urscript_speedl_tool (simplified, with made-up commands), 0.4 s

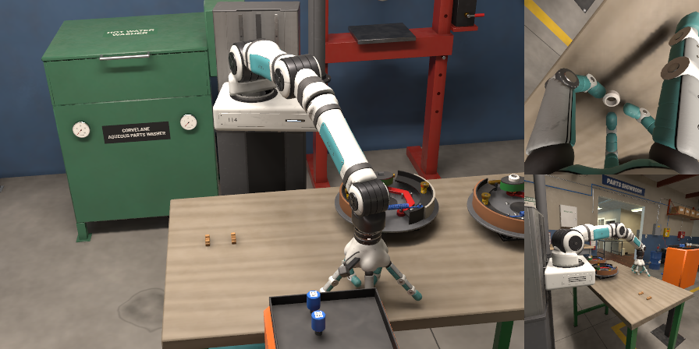R 198 995 1238, 0 100 0, 2 0 100, 38, tips 0 -27 132, 111 -36 131, 16 21 132, -16 22 132, -112 -37 130. Base. Camera 1006, -2 48 88, 100 4 0

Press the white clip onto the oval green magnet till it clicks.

speedl(in_tool([-0.001, 0.000, 0.026, 0.00, 0.00, 0.00]), a=5)
rq_move(194)
set_thumb([0.000, 0.000, 0.000])
set_index([0.000, 0.000, 0.000])
set_middle([0.000, 0.000, 0.000])
set_ring([0.000, 0.000, 0.000])
set_little([0.000, 0.000, 0.000])
set_base([0.000, 0.000, 0.000])
